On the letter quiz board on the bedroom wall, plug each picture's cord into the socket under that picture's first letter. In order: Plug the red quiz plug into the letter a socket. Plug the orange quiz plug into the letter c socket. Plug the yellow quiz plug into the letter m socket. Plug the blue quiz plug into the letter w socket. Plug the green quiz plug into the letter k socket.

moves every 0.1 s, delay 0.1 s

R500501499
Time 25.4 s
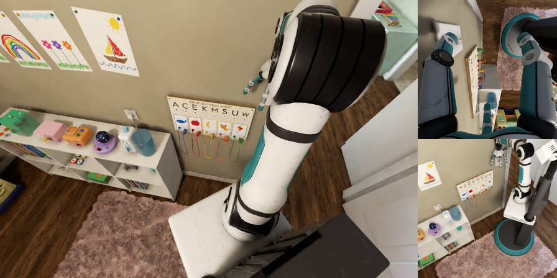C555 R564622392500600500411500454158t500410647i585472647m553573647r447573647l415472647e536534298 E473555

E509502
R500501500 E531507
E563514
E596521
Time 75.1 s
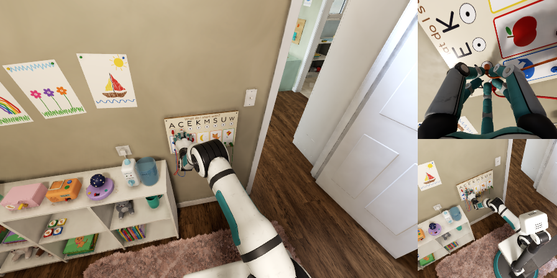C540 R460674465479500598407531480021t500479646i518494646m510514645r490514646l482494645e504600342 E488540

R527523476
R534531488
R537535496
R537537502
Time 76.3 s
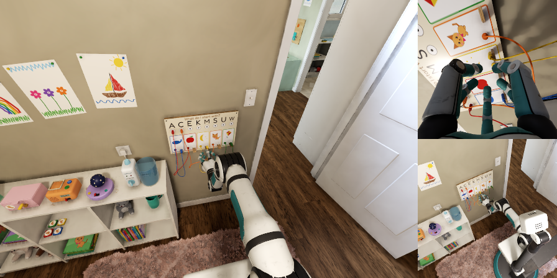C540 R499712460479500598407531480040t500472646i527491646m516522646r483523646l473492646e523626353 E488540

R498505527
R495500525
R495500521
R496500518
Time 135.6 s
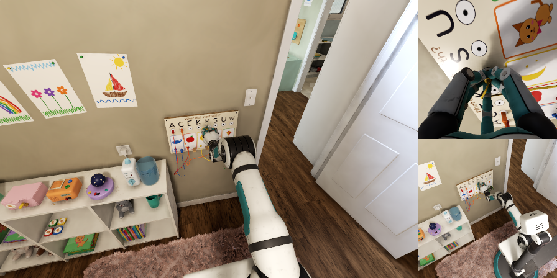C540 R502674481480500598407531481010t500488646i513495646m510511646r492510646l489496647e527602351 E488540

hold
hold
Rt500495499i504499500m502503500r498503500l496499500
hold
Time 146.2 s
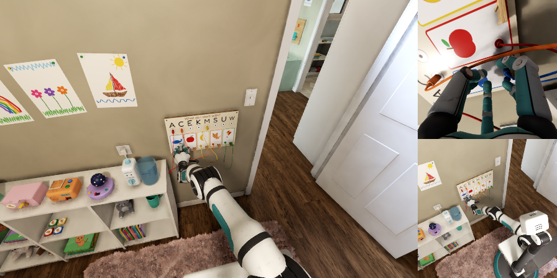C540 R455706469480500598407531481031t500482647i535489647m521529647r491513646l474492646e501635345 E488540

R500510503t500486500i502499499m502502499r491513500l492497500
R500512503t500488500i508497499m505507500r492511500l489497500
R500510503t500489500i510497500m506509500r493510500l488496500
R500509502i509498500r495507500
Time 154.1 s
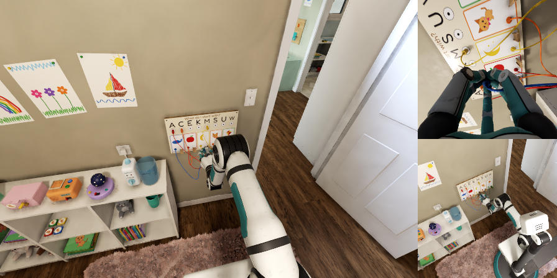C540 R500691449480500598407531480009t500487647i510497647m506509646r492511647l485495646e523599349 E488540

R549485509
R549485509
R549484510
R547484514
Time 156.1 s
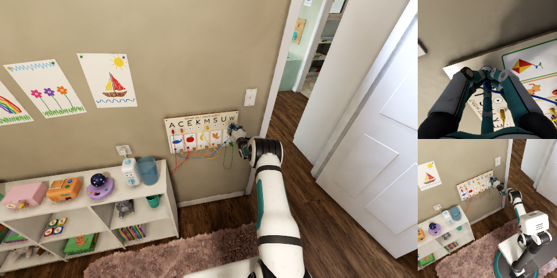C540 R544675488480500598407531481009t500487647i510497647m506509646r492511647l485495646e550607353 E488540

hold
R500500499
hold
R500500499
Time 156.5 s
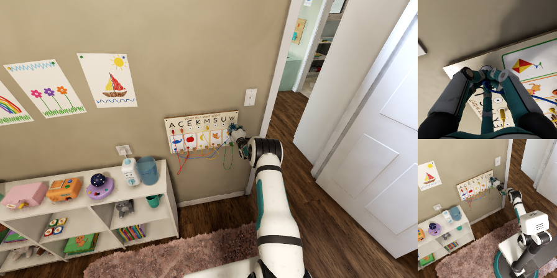C540 R544675488480500598407531481009t500487647i510497647m506509646r492511647l485495646e550607353 E488540

hold
hold
hold
hold
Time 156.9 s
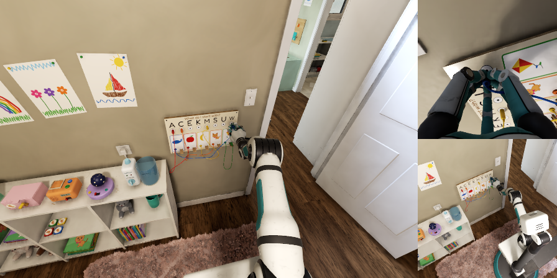C540 R543675488480500598407531481009t500487647i510497647m506509646r492511647l485495646e550607353 E488540

hold
R499501501
R498502503
R498501505
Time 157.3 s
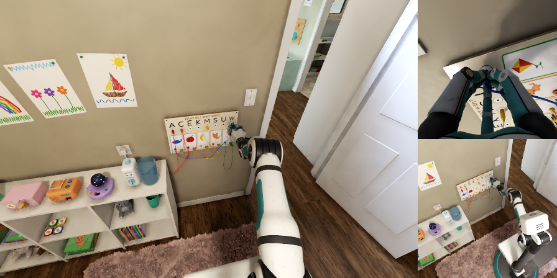C540 R543675488480500598407531481009t500487647i510497647m506509646r492511647l485495646e550607353 E488540

R499500507
R499499508
R498498510
R496498512
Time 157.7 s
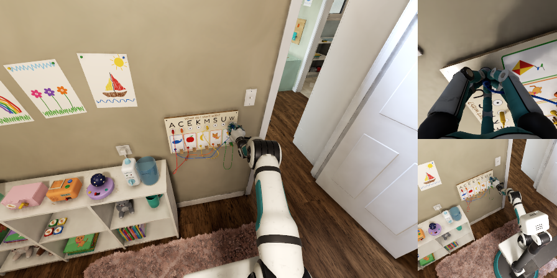C540 R543675491480500598407531481009t500487646i510497647m506509646r492511647l485495646e549609354 E488540

R495497513
R495497515
R495498515
hold
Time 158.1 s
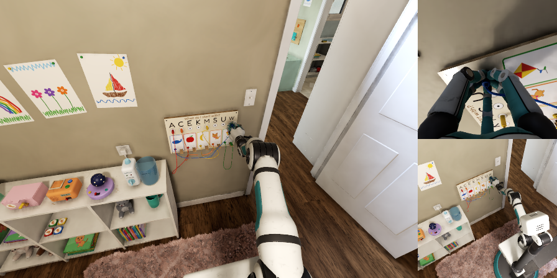C540 R543675493480501598407531481009t500487646i509497646m506509645r492511647l485495646e549612355 E488540

hold
hold
hold
R497498508
R498499502
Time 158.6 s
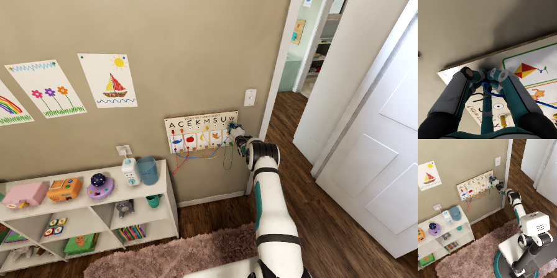C540 R543675494480501598407531481009t500487646i509497646m505509645r492511647l485495646e549612355 E488540

R499499500
R499499498
hold
R499499499
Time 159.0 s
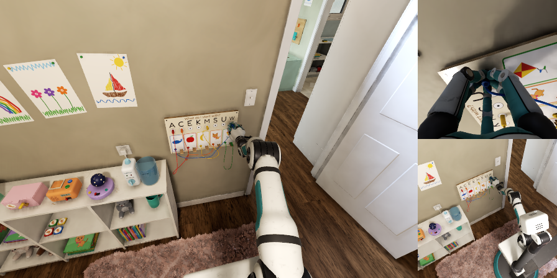C540 R543675492480501598407531481009t500487646i509496646m506509645r492511647l484495646e549610354 E488540

hold
hold
R499499498t500508496i489504494m494491494r507490494l511504494
R500499497t500499500i499500500m500499500r500499500l501500500
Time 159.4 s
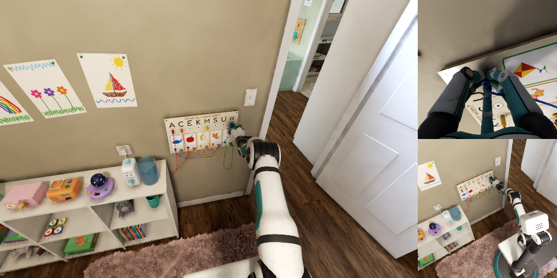C540 R543675492480501598407531481009t500487646i509496646m506509645r492511647l484495646e549610354 E488540

Ri501500500m500501500r500501500l499500500
R500499496r500500499
R501499493t500500499i500500499m500500499r500500499l499500499
R502500489t500500499m500500499r499501499
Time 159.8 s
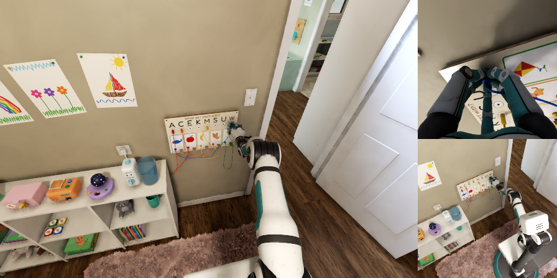C540 R543675491480500598407531481013t500484647i513496648m507511646r491513647l483494647e549610353 E488540

R504500482t500496499i503499498m503504499r497504500l495498500
R505501474t500492499i511497498m506508500r495506500l492497500
R507503466t500489500i514496499m508511501r494508500l489497500
R509509462t500489500i515496501m509511501r493509500l488496500
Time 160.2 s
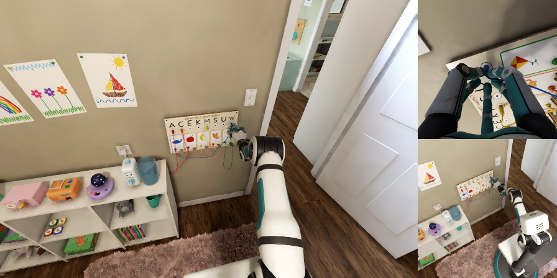C540 R544675482480500598407531481024t500479646i517494645m510515645r488516647l478493646e550604352 E488540

R509522466t500489500i513496501m508510501r493510500l488496500
R507537474t500489500i512496501m508510500r492510500l488496500
R505548484m506508500r494508500
R504553493m504505500l496499500
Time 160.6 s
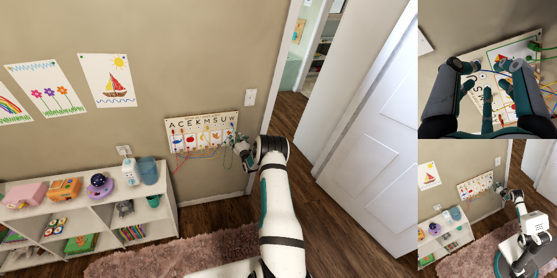C540 R548686469480500598407531481052t500465646i532490646m520527646r480527646l465488646e553602351 E488540

R502554500t500498500l500500501
R501553504
R499546512l502501500
R497536519
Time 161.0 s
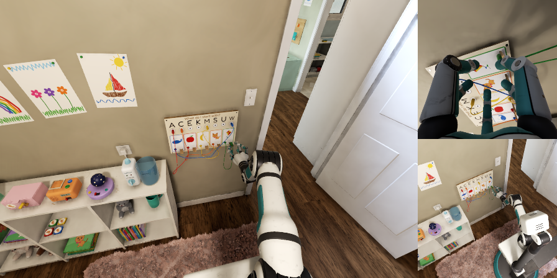C540 R548709470480500598407531480060t500462646i536488646m522530646r478531646l463488647e554622354 E488540

R495521525
R495508528
R495501528
R495500524
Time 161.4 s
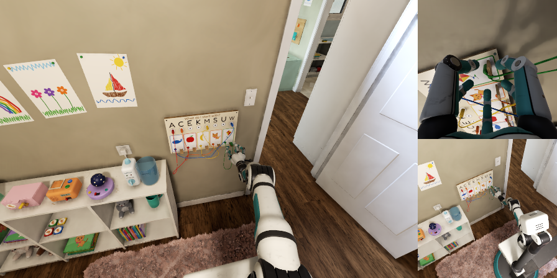C540 R546717481480500598407531481060t500462646i536488646m522530646r478531646l464488646e552641353 E488540

R495500520
R497499516
R499500509
hold
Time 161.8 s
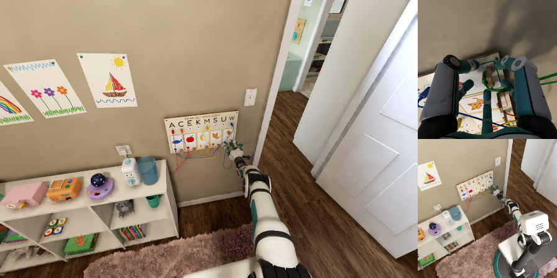C540 R545716489480500598407531480060t500462646i536488646m522530646r478531646l464488646e550651351 E488540

hold
hold
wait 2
R500501502
hold
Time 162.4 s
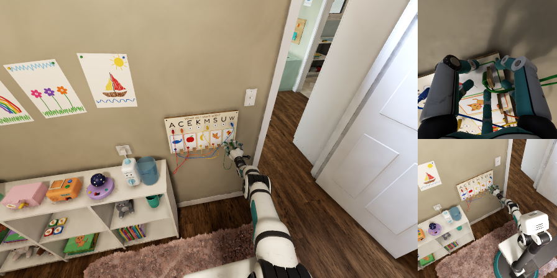C540 R545716489480500598407531481060t500462646i536488646m522530646r478531646l464488646e550652351 E488540

hold
R501501500
hold
Rt500510500i509497500m505508500r507491500l488496500
Rt500512504r506493502l486495500
Rt500512503r506493501
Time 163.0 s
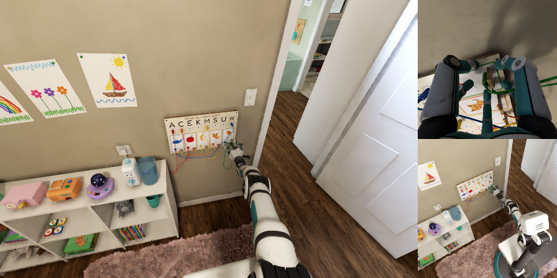C540 R545717489480500598407531481060t500462646i536488646m522531646r478531646l464488646e550653351 E488540

Rt500516500m502503500r505492501
Rt500515497r505492501l497499500
Rr505492500
Rr507491499
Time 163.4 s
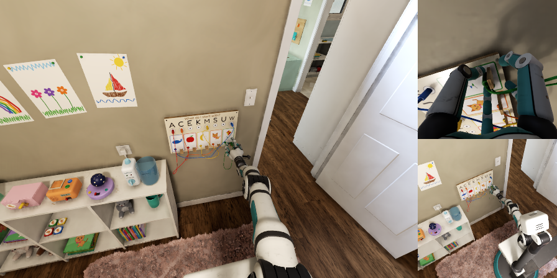C540 R545717489480500598407531481043t500482648i545486647m527538646r485520649l450484646e550653351 E488540

Rt500504499r506492498
Rt500506498
Rt500507498r503495498
Rt500508497r505493496
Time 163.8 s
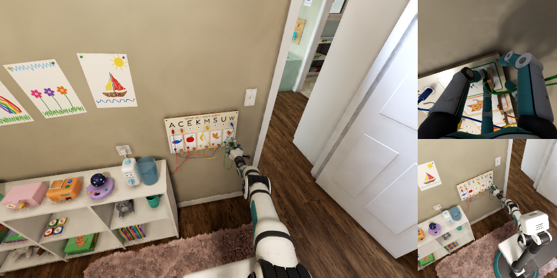C540 R545716489480500598407531481035t500486647i545486647m527538646r491513648l450484647e550653351 E488540

Rt500509496r507490494
Rt500509495r509488493
Rt500502499i498500500m499499500r502497498l502501500
R499501500i495501500m498496500l505502500
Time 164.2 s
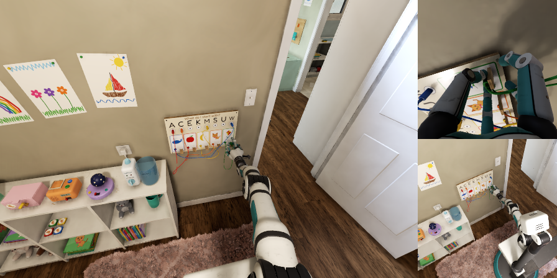C540 R545716490480500598407531481034t500488648i545486647m527538646r491513648l450484647e550653351 E488540

R500499500
R500494501i495502500m497496500l505502500
R500488501i496502500m497496500l505501500
R500484501i496502500l505501500
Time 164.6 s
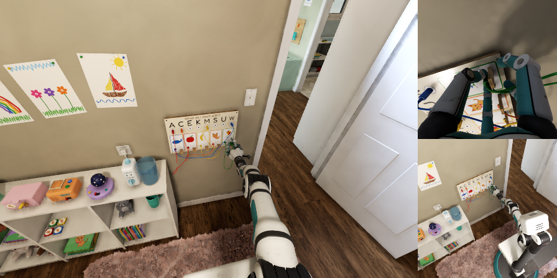C540 R545715489480500598407531481032t500487648i540487647m525534646r491513648l454485647e550651351 E488540

R501483500i495502500m497496500l505501500
R501485500i495501500m497496500l505502500
R501488500i495501500l505502500
R500493499i495501500m497496500l505502500
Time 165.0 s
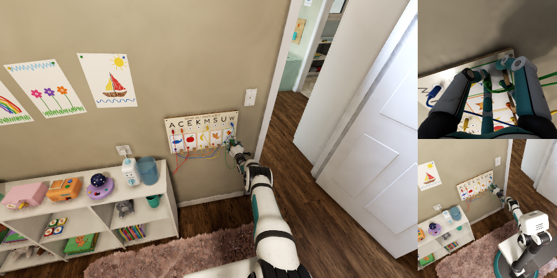C540 R545708490480500598407531481028t500487648i535489647m522530646r491513648l460487647e551642354 E488540

R500496499i496502500m497496500l505502500
R500498499i496502500l505502500
R501498499i495502500m497496500l505502500
R501498499m497496500l505502500
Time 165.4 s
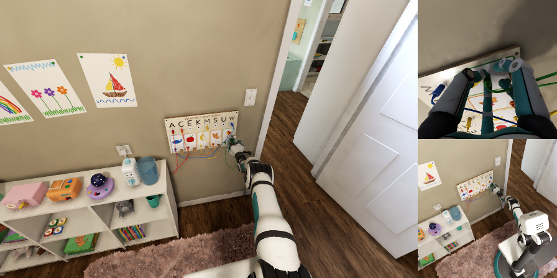C540 R545706489480500598407531481025t500487648i530490647m519526646r491513648l465489647e551638354 E488540

R501498499i495501500l505501500
Ri495501500m497496500l505501500
R500499499i495502500m497496500l505501500
R500499498i495502500m497496500l505502500
